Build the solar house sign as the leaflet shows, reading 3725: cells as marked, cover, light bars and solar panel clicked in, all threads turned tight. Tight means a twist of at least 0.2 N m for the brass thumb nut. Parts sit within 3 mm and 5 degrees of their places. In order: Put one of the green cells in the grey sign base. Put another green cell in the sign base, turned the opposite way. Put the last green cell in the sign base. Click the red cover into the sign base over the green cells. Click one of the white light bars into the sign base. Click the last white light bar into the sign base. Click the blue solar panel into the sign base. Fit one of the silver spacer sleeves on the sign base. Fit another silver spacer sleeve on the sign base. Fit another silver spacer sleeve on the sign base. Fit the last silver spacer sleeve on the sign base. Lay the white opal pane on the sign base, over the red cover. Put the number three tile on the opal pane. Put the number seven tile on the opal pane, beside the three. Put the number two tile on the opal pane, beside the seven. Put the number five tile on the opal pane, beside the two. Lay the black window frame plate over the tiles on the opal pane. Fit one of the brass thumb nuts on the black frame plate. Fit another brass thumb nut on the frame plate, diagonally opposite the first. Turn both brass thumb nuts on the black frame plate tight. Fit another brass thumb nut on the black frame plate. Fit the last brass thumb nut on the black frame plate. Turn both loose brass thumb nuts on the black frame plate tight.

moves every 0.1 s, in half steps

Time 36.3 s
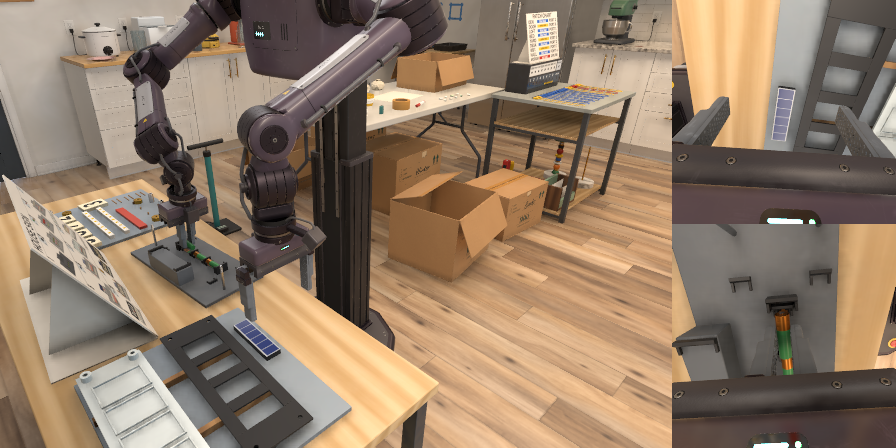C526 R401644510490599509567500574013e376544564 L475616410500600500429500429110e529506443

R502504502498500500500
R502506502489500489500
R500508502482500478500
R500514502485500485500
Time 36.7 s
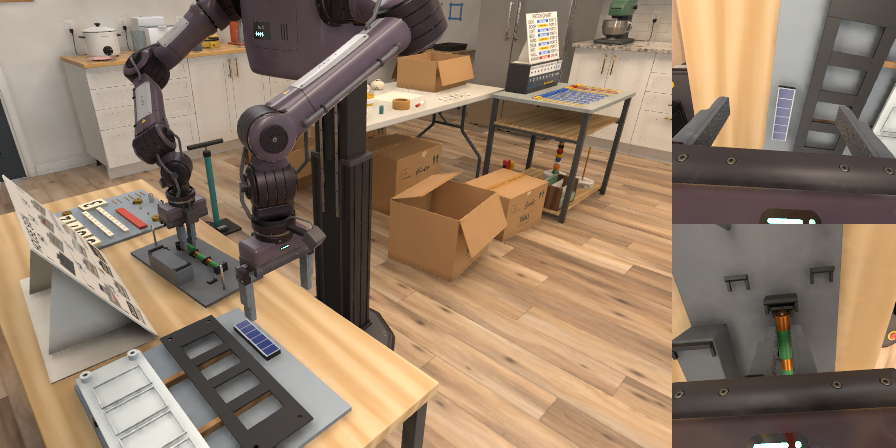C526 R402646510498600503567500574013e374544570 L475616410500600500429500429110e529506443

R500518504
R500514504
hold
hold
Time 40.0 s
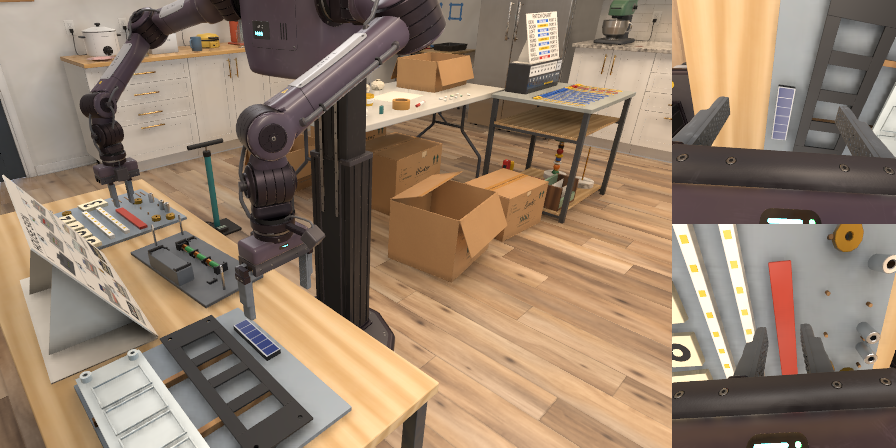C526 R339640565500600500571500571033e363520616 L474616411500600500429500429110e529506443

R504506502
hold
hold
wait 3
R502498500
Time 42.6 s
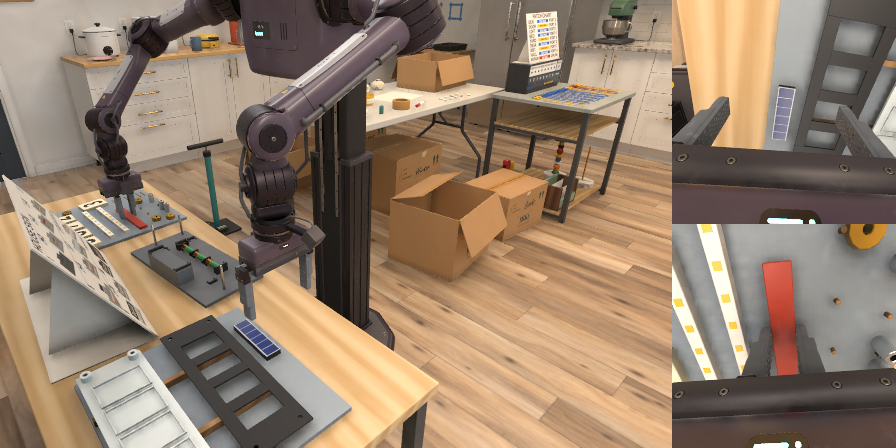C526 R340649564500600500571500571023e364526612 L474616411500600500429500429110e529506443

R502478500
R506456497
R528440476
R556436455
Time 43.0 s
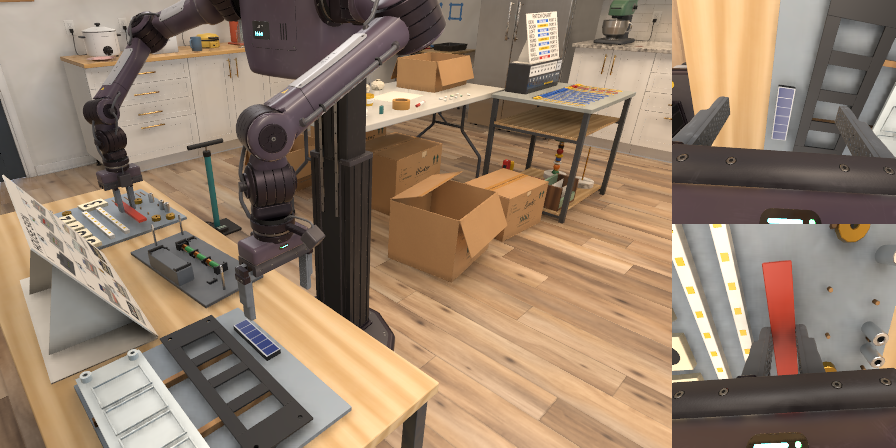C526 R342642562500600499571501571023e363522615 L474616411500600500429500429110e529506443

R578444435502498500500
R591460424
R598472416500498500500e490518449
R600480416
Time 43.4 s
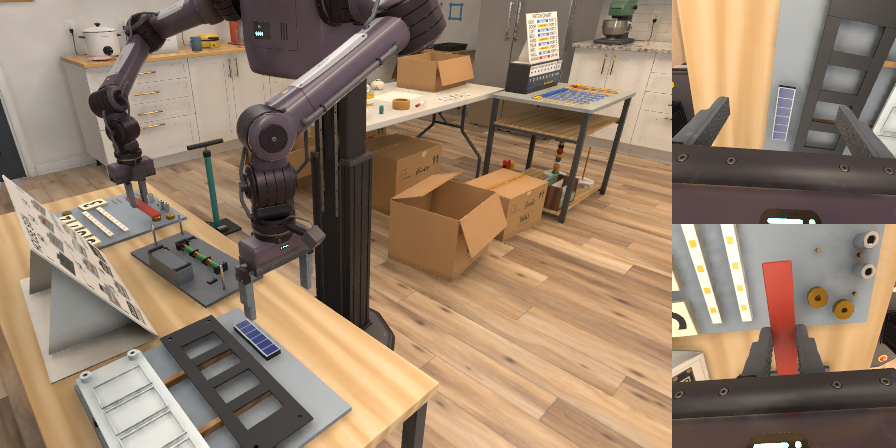C526 R361632546499600500570500571023e362523609 L474616411500600500429500429110e529506443

R600486416500498498500
R599492418500496498500
R600498416
R600502416
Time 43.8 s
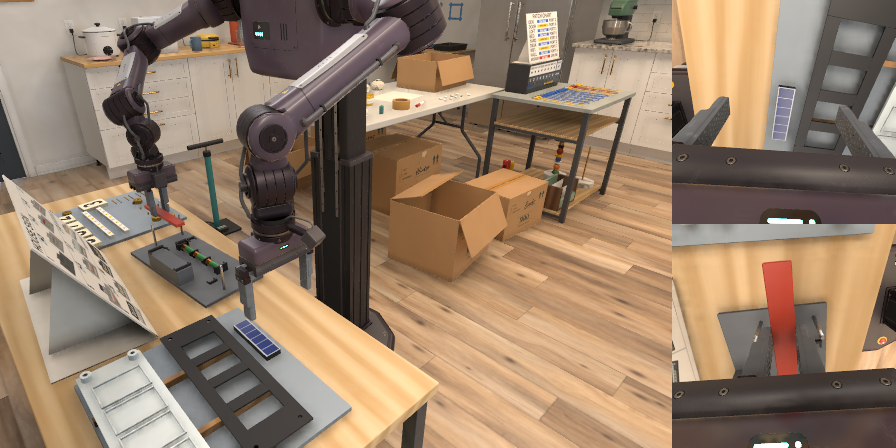C526 R382630527500600500569500573023e363531592 L474616411500600500429500429110e529506443

R597508418500498500500e527538396
R593514420e535534397
R580520433e540532413
R567526450498498500500e540526431
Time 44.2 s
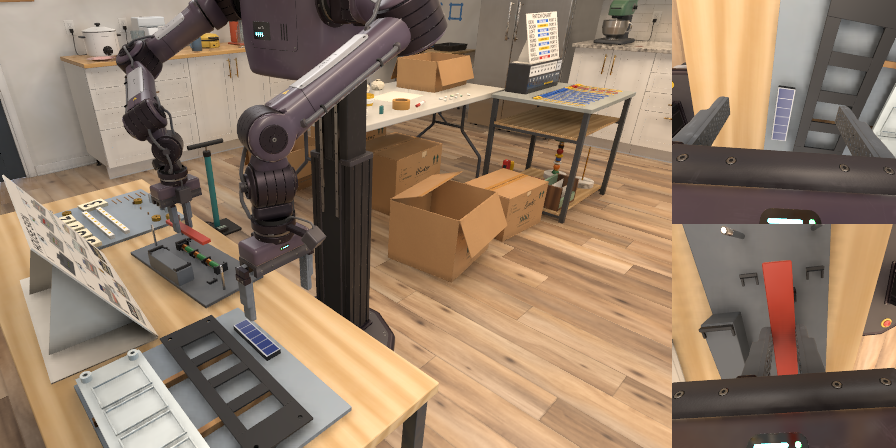C526 R402634509500600501568500573023e370539571 L475616410500600500429500429110e529506443

R543528468498498500500e532520457
R521524484
R508514497
hold
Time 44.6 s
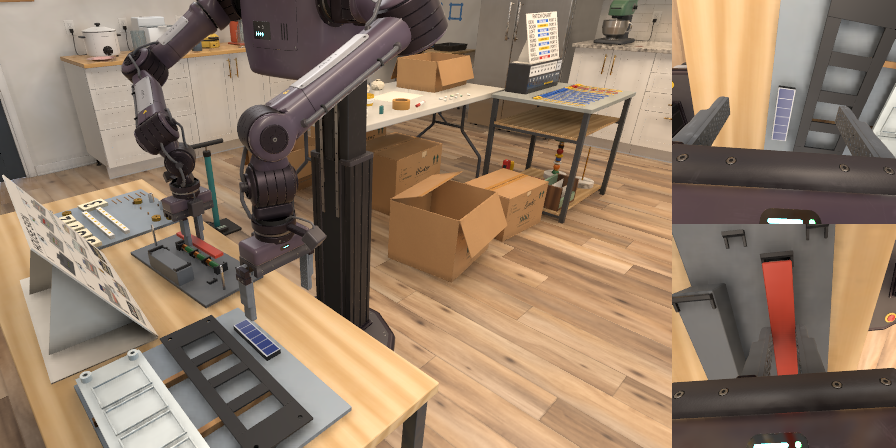C526 R409639504500600500567500574023e375543565 L475616410500600500429500429110e529506443

R500500502
hold
hold
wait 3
R498498504
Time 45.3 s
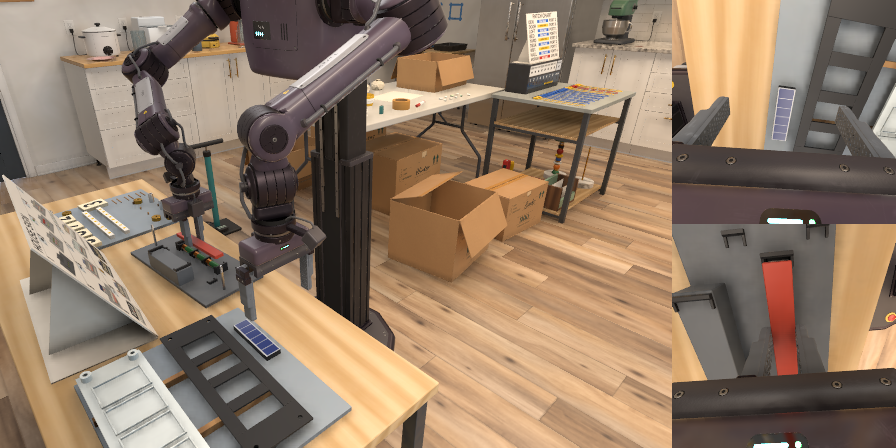C526 R409639504500600500567500574023e375543565 L475616410500600500429500429110e529506443

hold
hold
hold
R500514504
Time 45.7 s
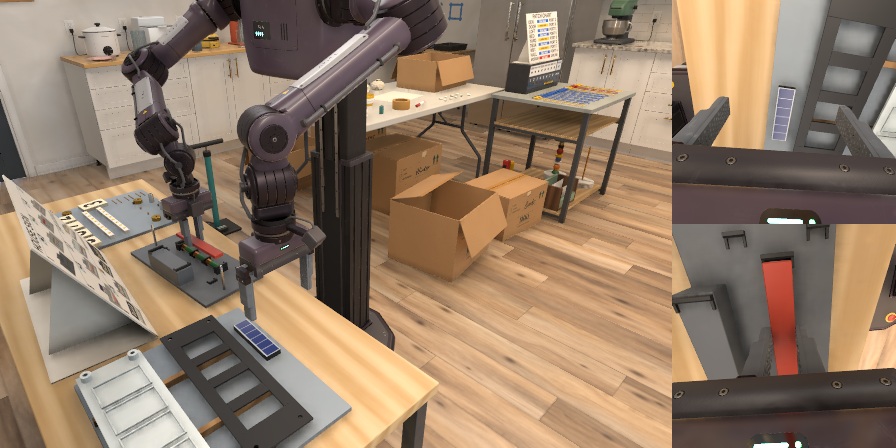C526 R408639504500600500567500574023e375543566 L475616410500600500429500429110e529506443

R500528504
R500528502
R500520500
R502512502
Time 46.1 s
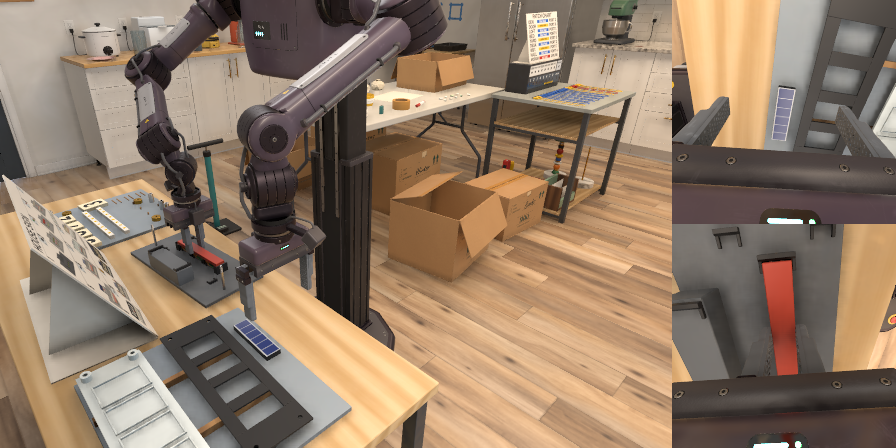C526 R408645504500600500567500574023e377545565 L475616410500600500429500429110e529506443

R500504504
hold
hold
R500508504
R500514504
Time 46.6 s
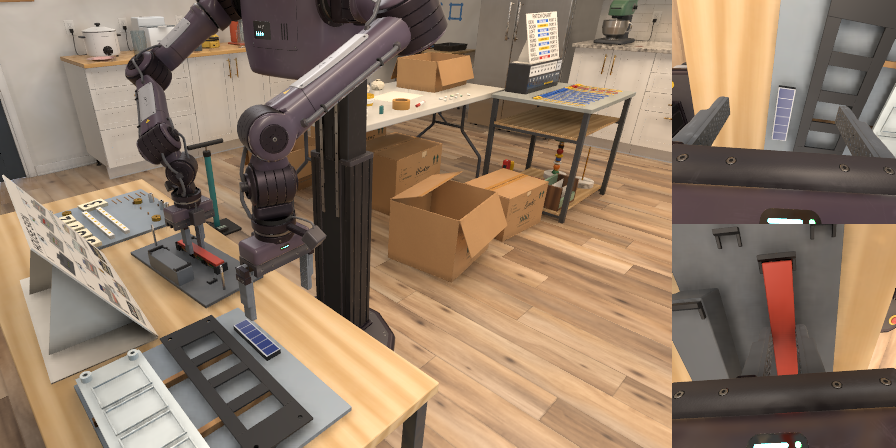C526 R408645504500600500567500574023e377545565 L475616411500600500429500429110e529506443

R500518504
R500522502
hold
hold
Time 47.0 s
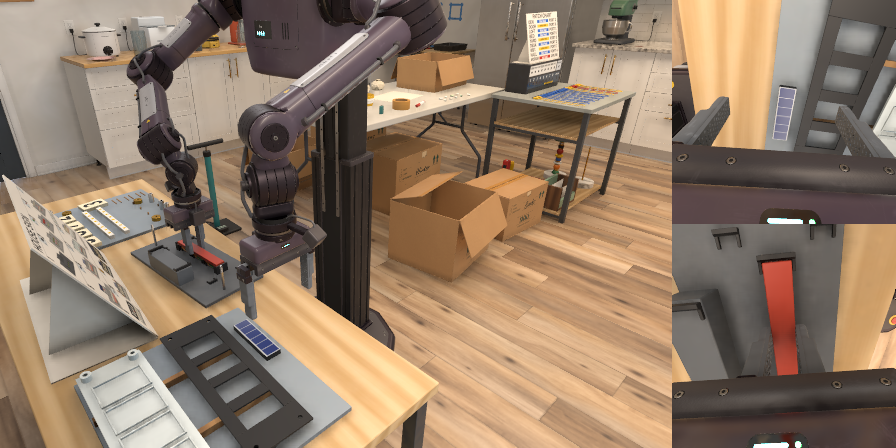C526 R408645504500600500567500574023e377545565 L475616411500600500429500429110e528506443

R500514504
R500506504
R500500504
R500494502
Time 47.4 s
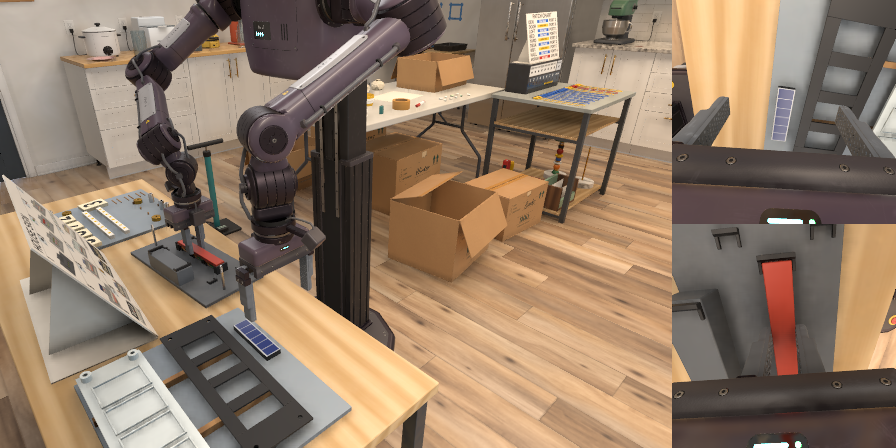C526 R408645504500600500567500574023e377545565 L475616410500600500429500429110e528507443

R500492502
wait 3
R500492502500500500510
R500492502500500500508
hold
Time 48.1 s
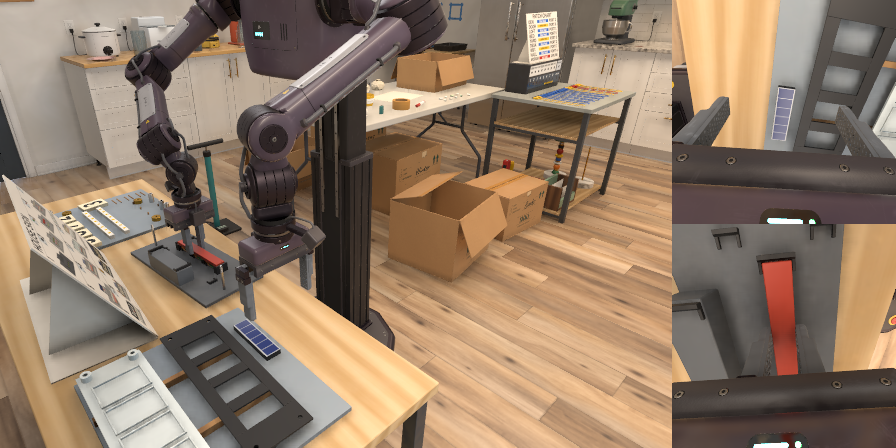C526 R408645504500600500567500574023e377545565 L474616410500600500429500429110e529506443

hold
hold
hold
hold
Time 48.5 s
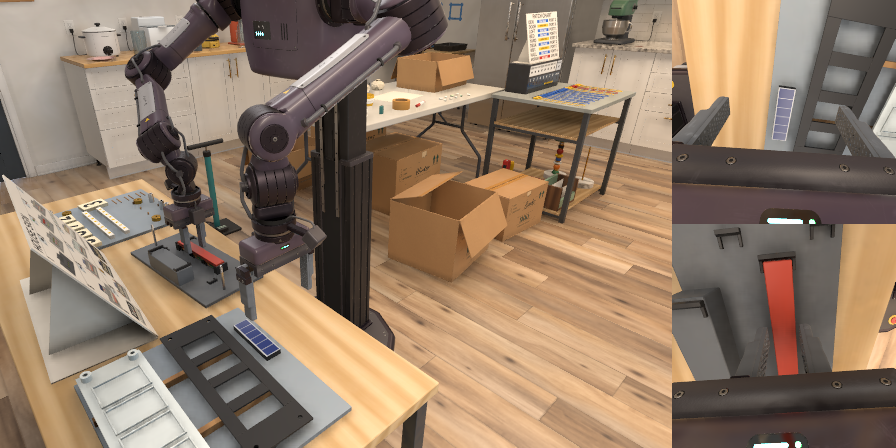C526 R408644504500600500567500574031e376545565 L475616410500600500429500429110e529506443

R500502504
hold
hold
hold
R498478504
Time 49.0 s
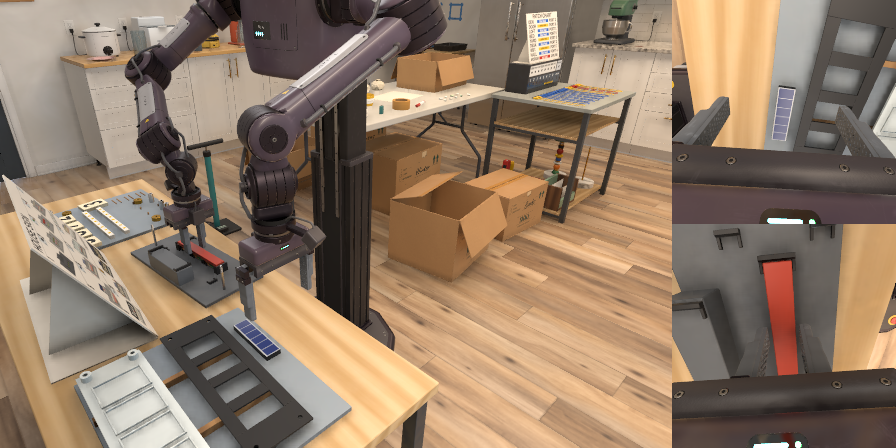C526 R408644504500600500567500574031e377545565 L475616410500600500429500429110e529506443

R489454507
R462440521
R432436538500500500497
R407442552500502500500
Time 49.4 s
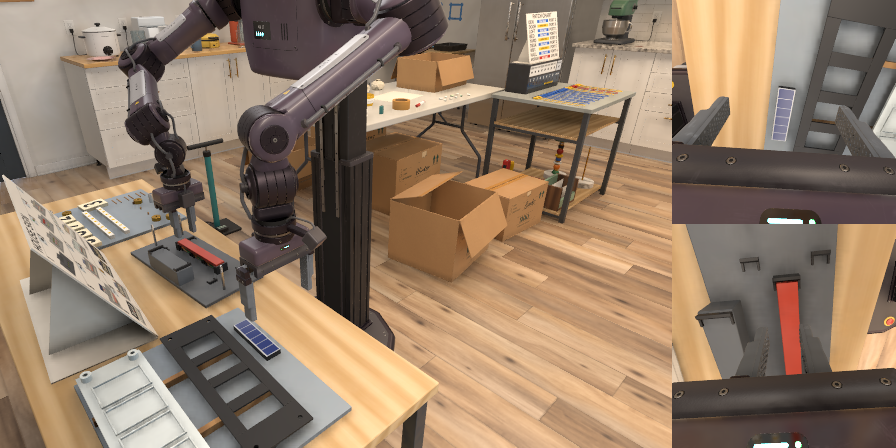C526 R401632508500600500567500574031e370539572 L475616410500600500429500429110e529506443

R392454561
R386468564500502498500e463452575
R384476564500502500496
R384482564500502500500
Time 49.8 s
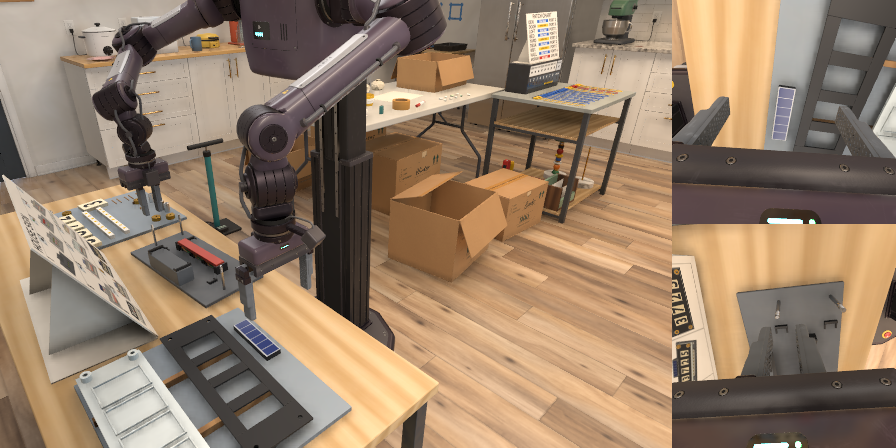C526 R376625522500600500569500573024e362529590 L474616411500600500429500429110e529506443

R384486562500502500500
R382490564500502500500
R382494566500502500500
R384498564500502500500
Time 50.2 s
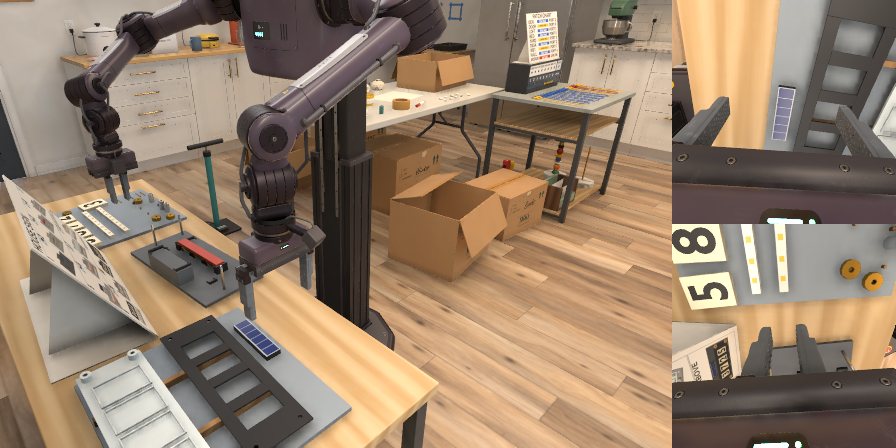C526 R350622536500600500570500572024e360522603 L474616411500600500429500429110e529506443

R388502561500502500500
R401504554500502502500
R418508545500502502500e497492492
R445512531
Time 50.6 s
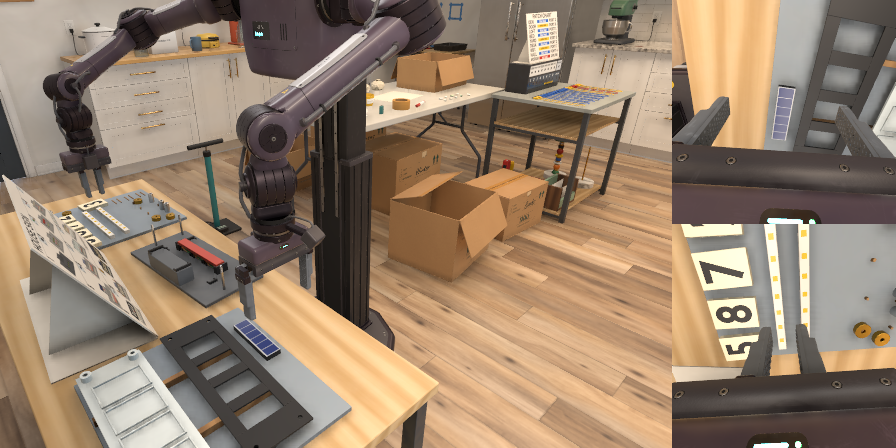C526 R328624548500600500571500571024e360520605 L474616411500600500429500429110e529506443

R466512519
R487508511
hold
hold
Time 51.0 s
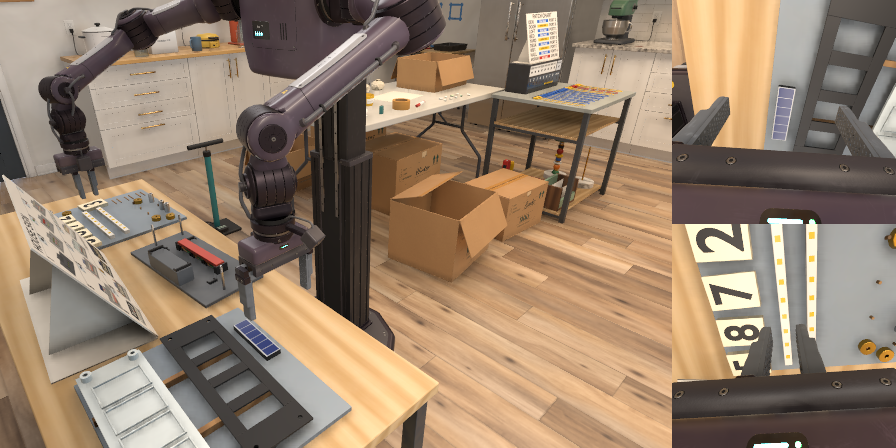C526 R323626550500600500571500571024e360520604 L474616411500600500429500429110e529506443

R502498500
hold
hold
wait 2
R504498500
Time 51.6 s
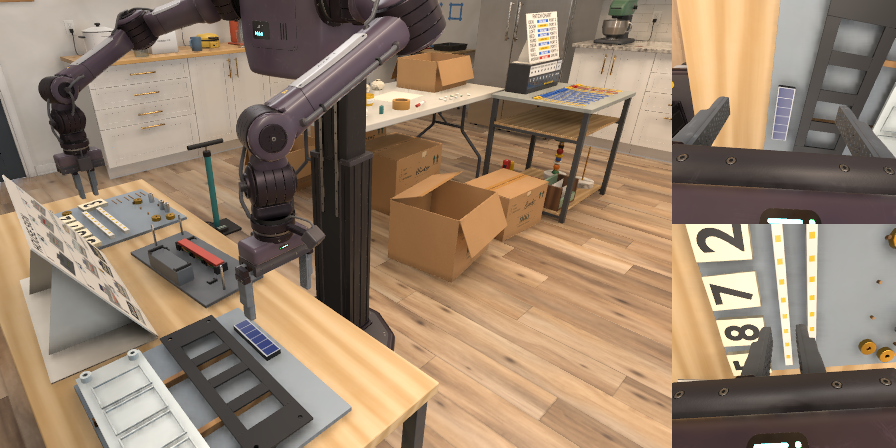C526 R323626550500600500571500571024e360520604 L474616411500600500429500429110e529506443

R506498501
R504498500
hold
hold
hold
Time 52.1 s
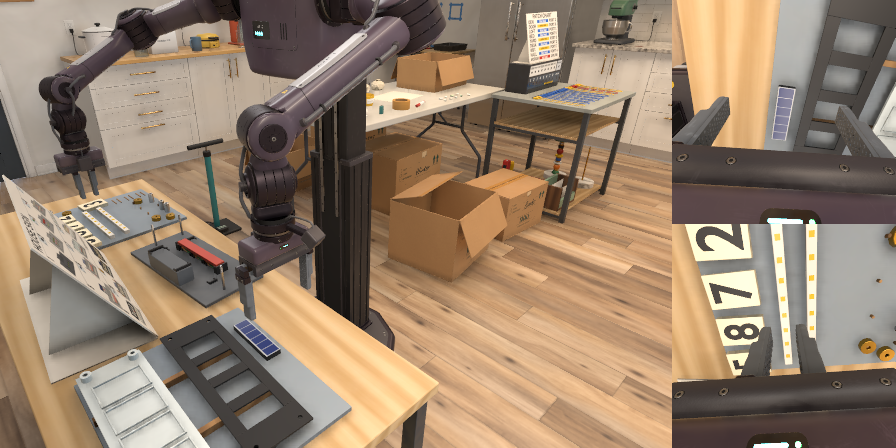C526 R323626550500600500571500571024e360520604 L474616411500600500429500429110e529506443

R502516502
R502538500
R502558500
R502566500
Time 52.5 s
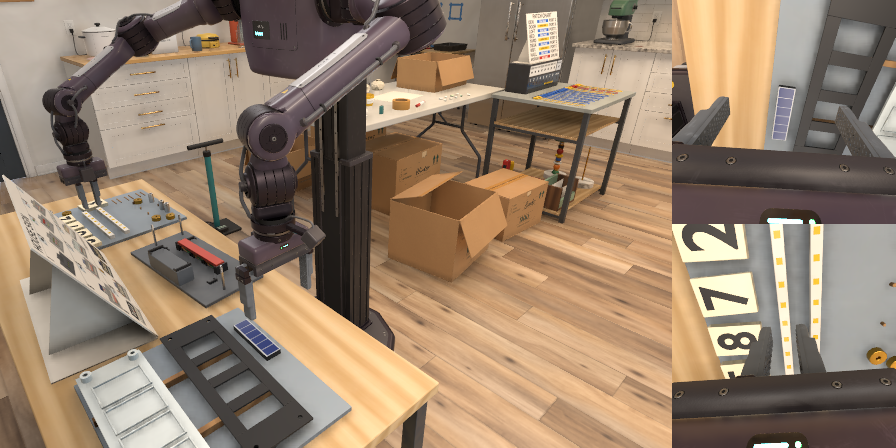C526 R323636550500600500571500571024e361524600 L474616411500600500429500429110e529506443

R502566502
R502558502
R502546502
R502534502
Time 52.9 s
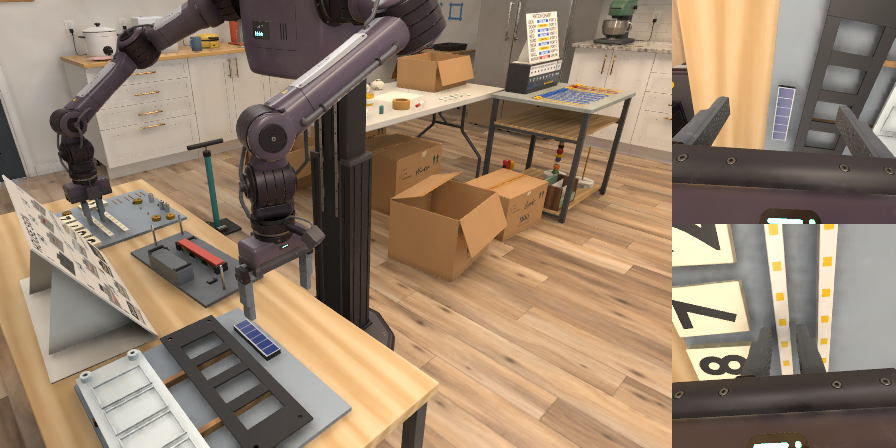C526 R323648550500600500571500571024e363531594 L474616411500600500429500429110e529506443

R502516500
hold
R502498502
R502498502500500500476
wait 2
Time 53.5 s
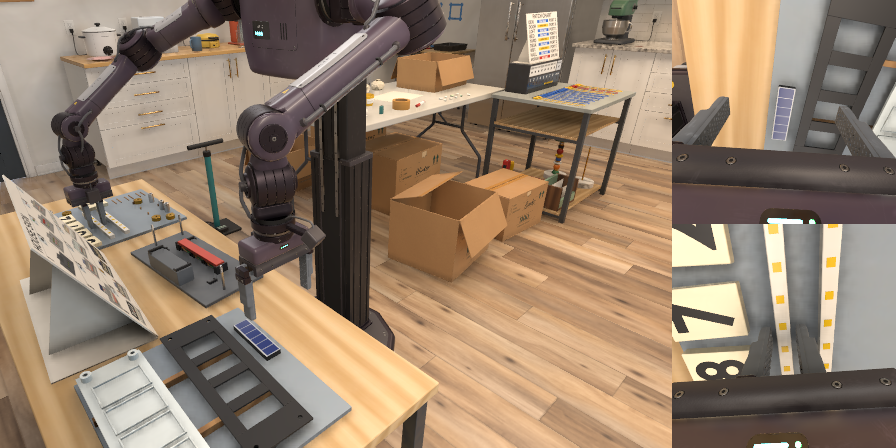C526 R323649550500600500571500571020e364533592 L474616411500600500429500429110e529506443

hold
hold
hold
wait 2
R502478502
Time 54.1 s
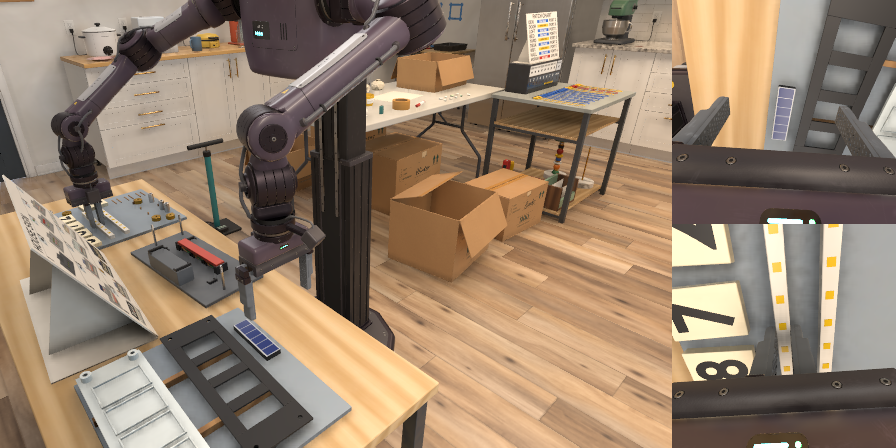C526 R323649550500600500571500571013e364533592 L474616411500600500429500429110e529506443

R506454501
R521430494
R541416486
R569418474
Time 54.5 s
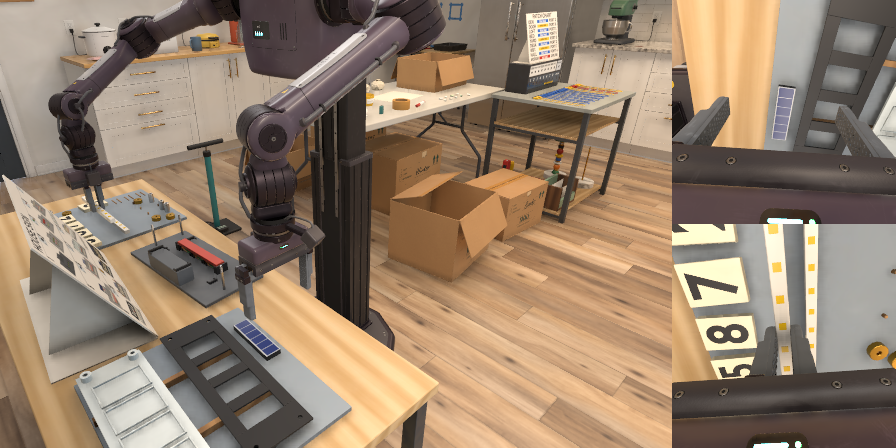C526 R329633547500600500571501571013e361525601 L474616411500600500429500429110e529506443

R591428464500498500500
R604444457e495484506
R610458453500498498500e495494488
R615470452
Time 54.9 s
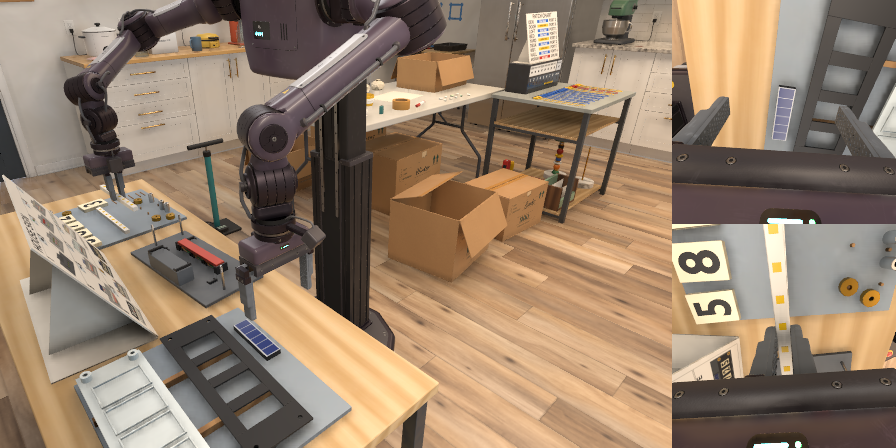C526 R352622537500600500570501572013e360521605 L474616411500600500429500429110e529506443

R619478452
R618486454500498500500
R619494452
R619502452
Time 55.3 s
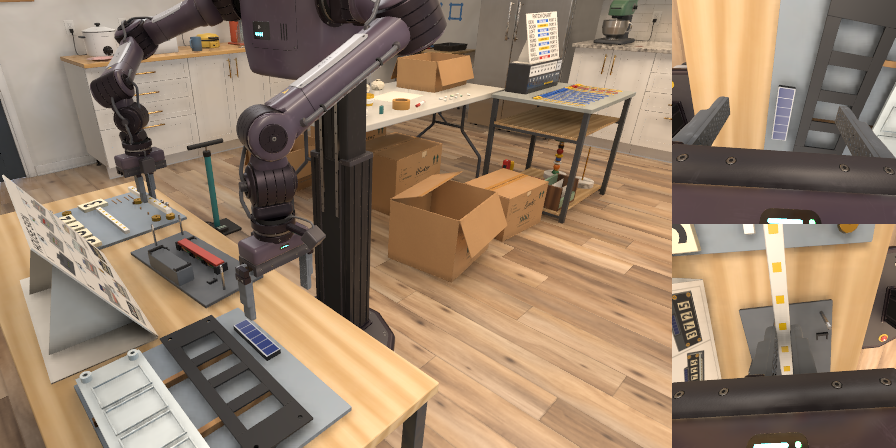C526 R378620526499600499569501572013e361526596 L474616411500600500429500429110e529506443

R619508452500498498500e509522414
R617516452e514518405
R613524452500498500500e525522400
R608536457500498500500e535526403
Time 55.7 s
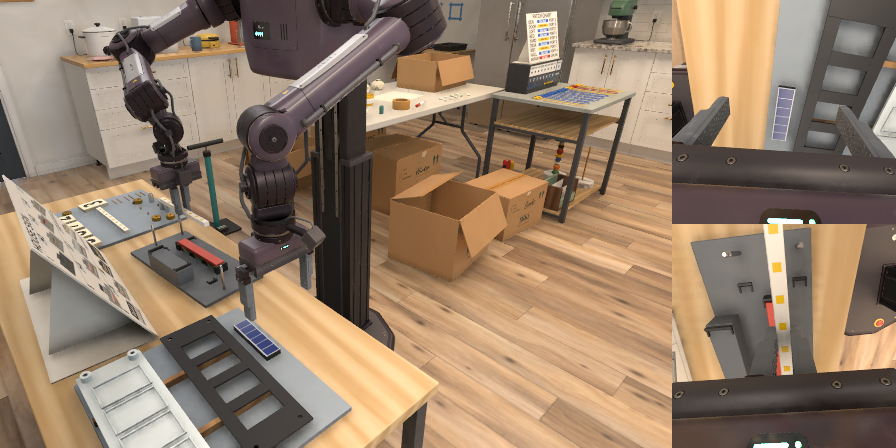C526 R403625515500600500568500573013e364532577 L474616410500600500429500429110e529506443

R600546461500498500500e544534413
R579556471e546538438
R554558481
R529550490
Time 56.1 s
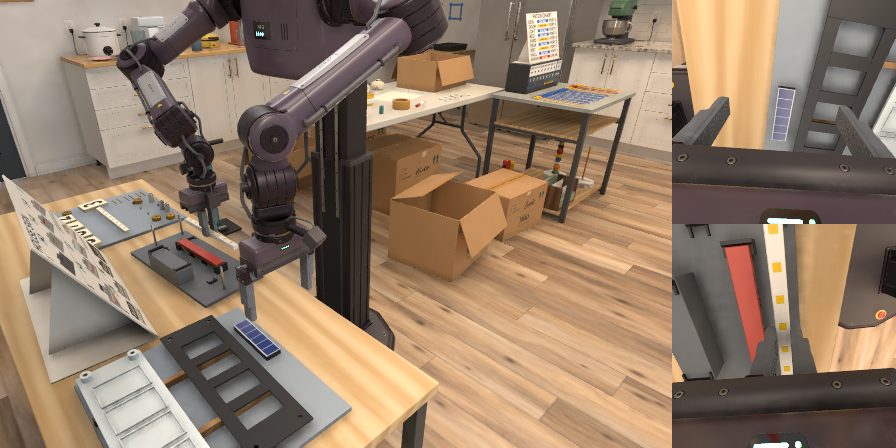C526 R419637509500600501568499574013e374539562 L475616410500600500429500429110e529506443

R512536499498498500500
R502518502
hold
hold
hold
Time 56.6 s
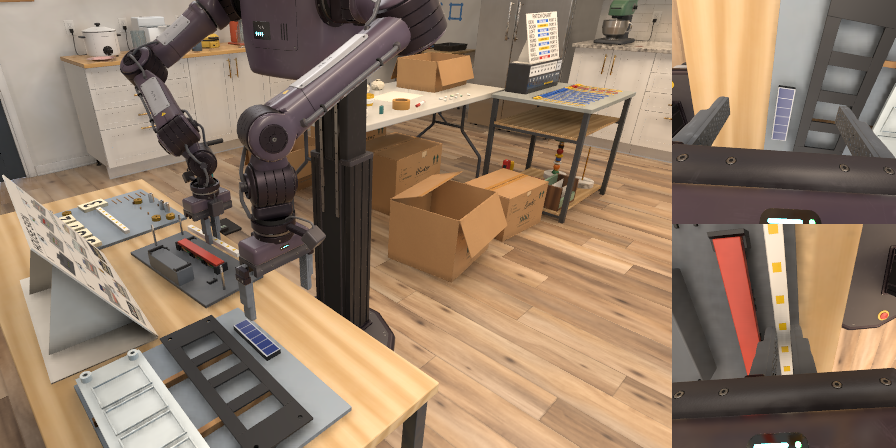C526 R419641508500600500567500574013e376542562 L475616410500600500429500429110e529506443

hold
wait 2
R498500504
hold
hold
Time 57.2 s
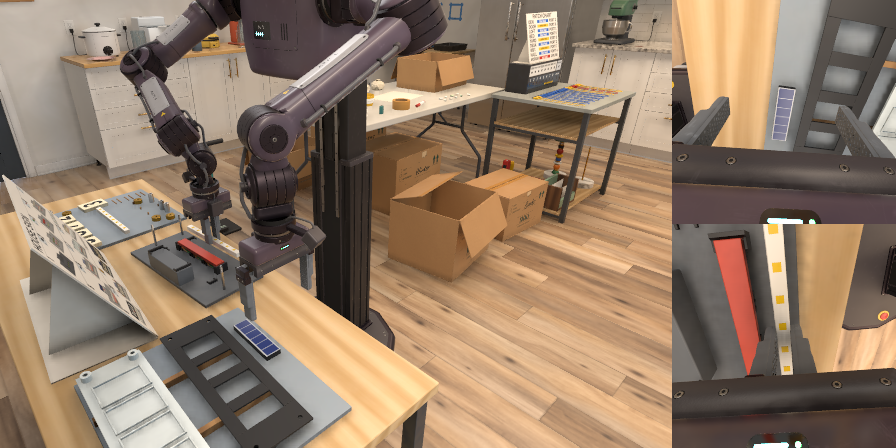C526 R419641509500600500567500574013e376541562 L475616410500600500429500429110e529506443

hold
R500518502
R500536502
R502538504
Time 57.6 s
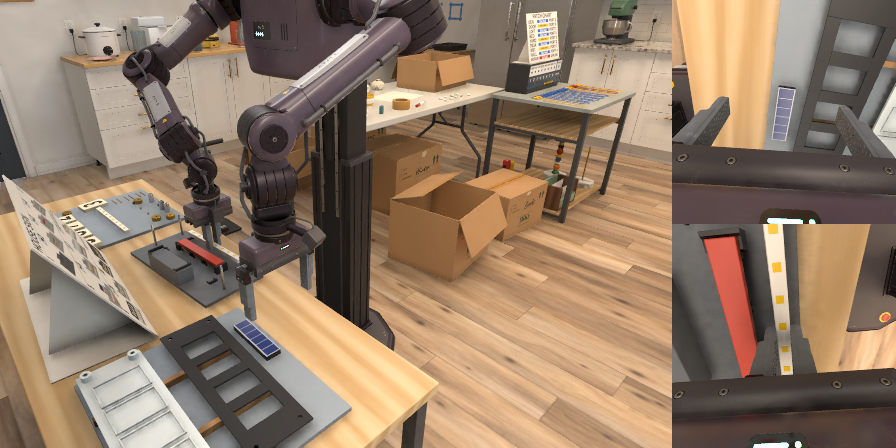C526 R419646509500600500567500574013e377543561 L475616410500600500429500429110e529506443

R500530502
R500516502
hold
hold
R500510504
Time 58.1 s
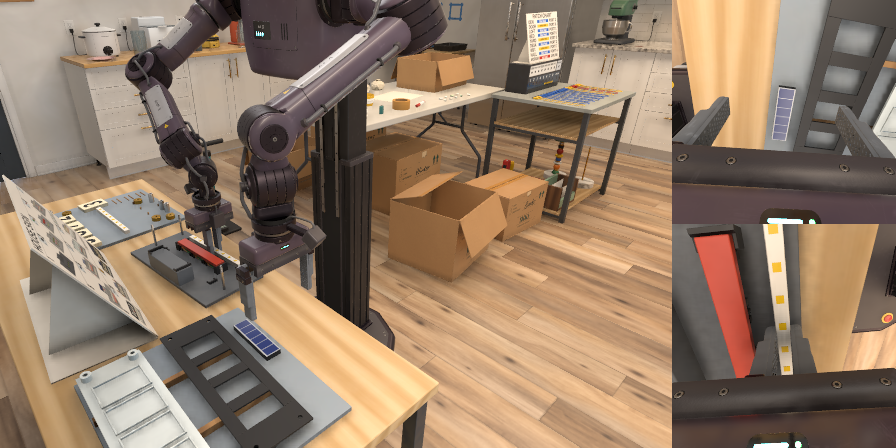C526 R419649509500600500567500574013e378544561 L475616410500600500429500429110e529506443

R500516504
R500522504
R500528504
hold
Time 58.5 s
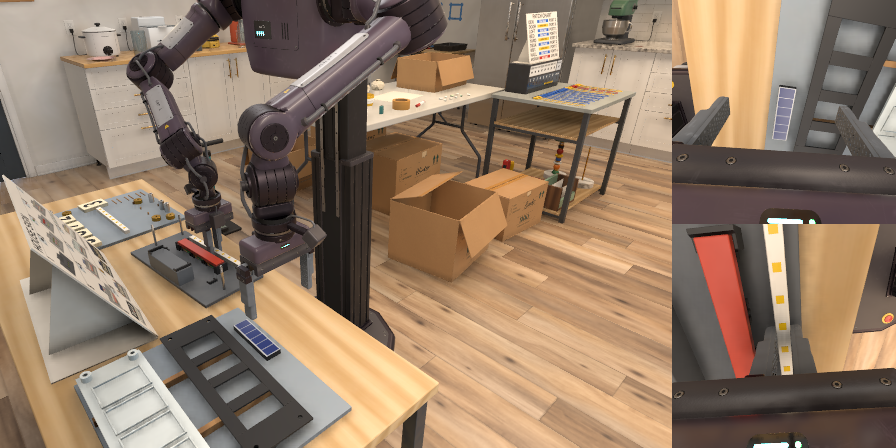C526 R419649509500600500567500574013e379545561 L475616411500600500429500429110e528506443

hold
R500518504
R500508504
R500500504
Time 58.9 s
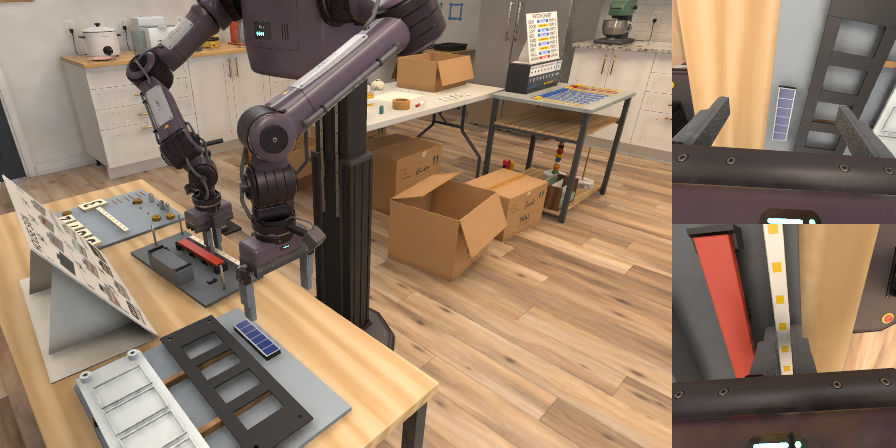C526 R419649509500600500567500574013e378545561 L475616410500600500429500429110e528507443

R500494504
R500492504
hold
hold
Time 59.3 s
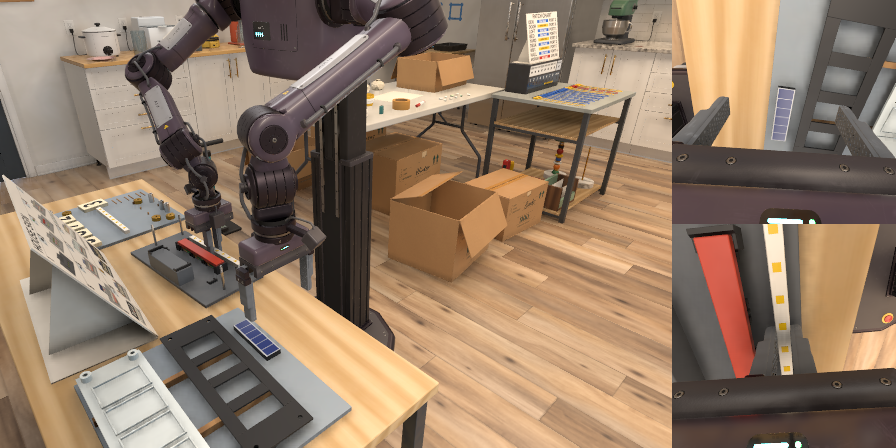C526 R419649509500600500567500574013e378545562 L475616410500600500429500429110e529506443

hold
R500492502500500500510
R500492502500500500509
hold
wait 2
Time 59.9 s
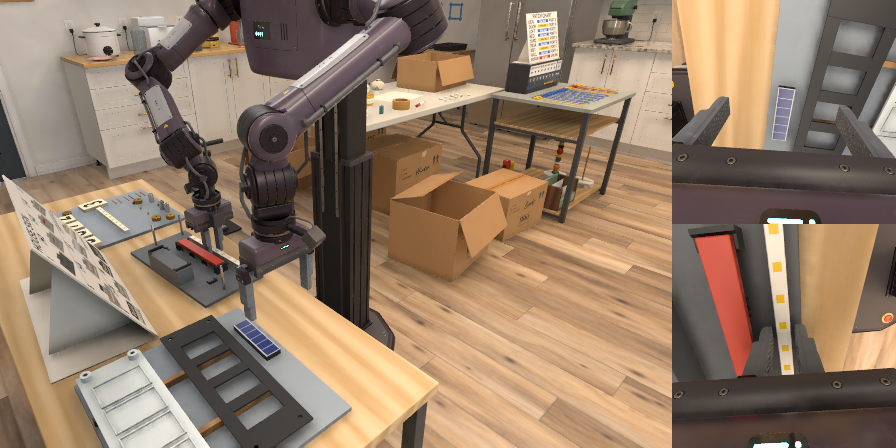C526 R419648508500600500567500574023e378544562 L475616410500600500429500429110e529506443

hold
hold
hold
hold
R500480504
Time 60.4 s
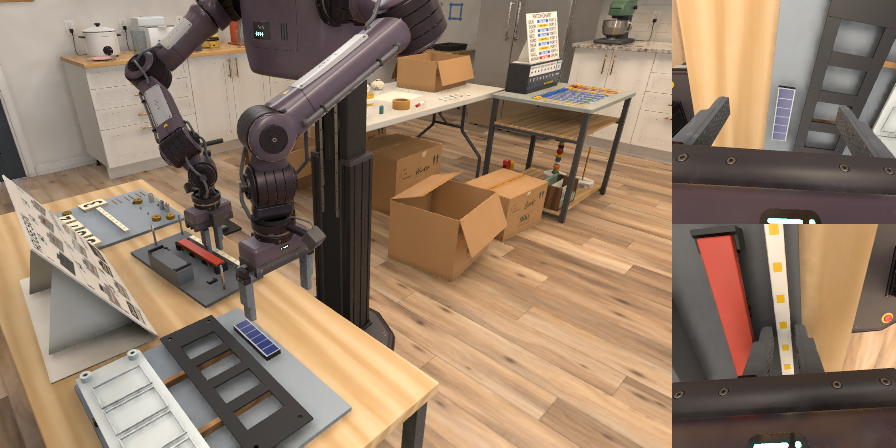C526 R419648509500600500567500574022e378544562 L475616410500600500429500429110e529506443

R495458506
R475438516e467468515
R449428530498502502500e453456536
R422436543e447452560
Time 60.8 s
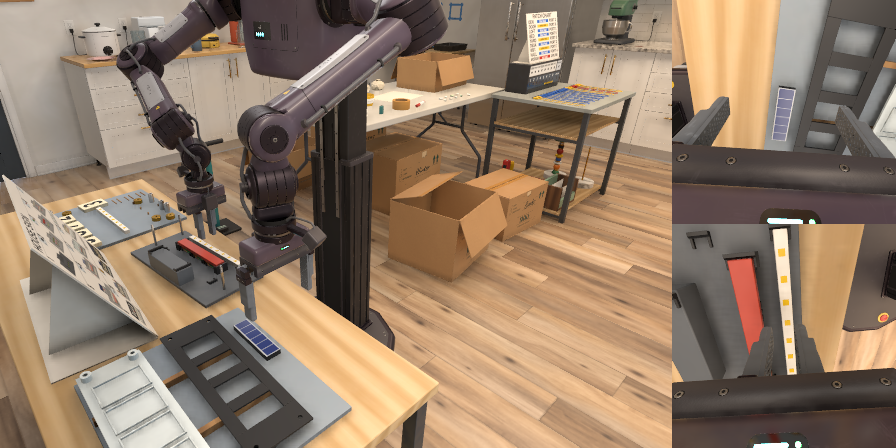C526 R414636512499600499567501574022e371538567 L475616410500600500429500429110e529506443

R405448554
R394460559498502502500
R390468561
R390476563500502502500
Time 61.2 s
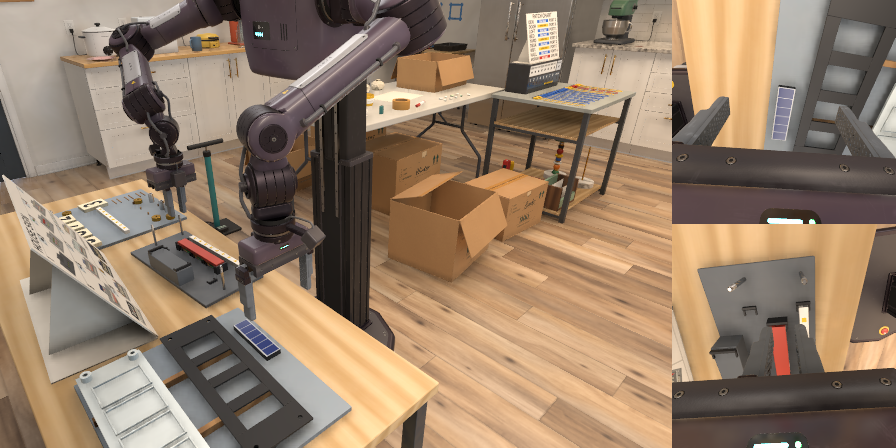C526 R391626524498600498568503573022e361528586 L474616411500600500429500429110e529506443

R390480559498502502500
R390486561498502502500
R390490563498502502500e498460568
R390492561498502502500
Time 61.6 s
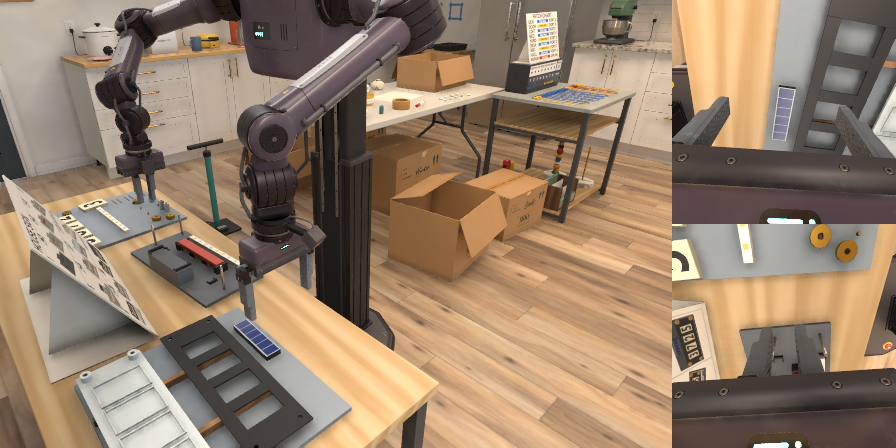C526 R367623537497600497569505572022e360518605 L475616411500600500429500429110e529506443

R390494561498502502500
R392498561498502502500
R396502559498502504500
R409506550
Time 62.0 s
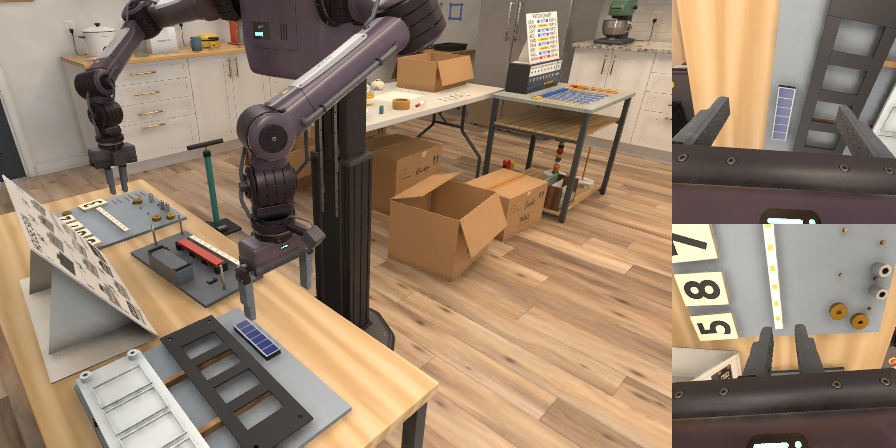C526 R343623550495600495570507571022e361514615 L474616411500600500429500429110e529506443

R428510540
R449512528500502502500
R470512517
R487506509
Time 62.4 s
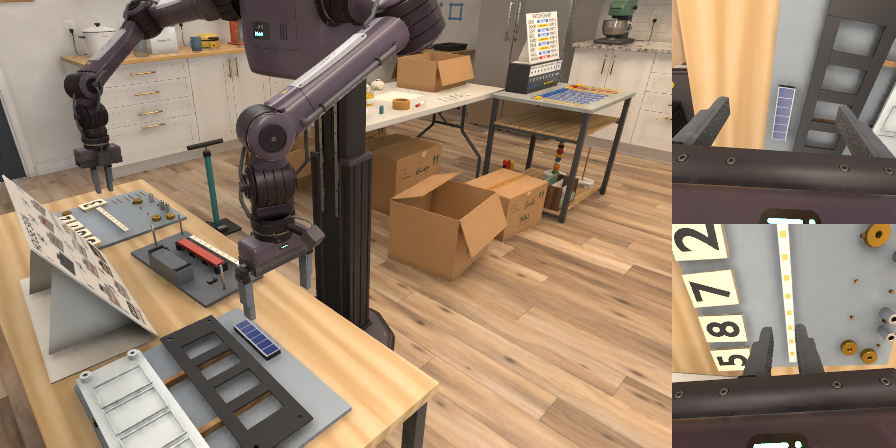C526 R330626557495600495571507570022e362514616 L474616411500600500429500429110e529506443

hold
hold
hold
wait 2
R504498498
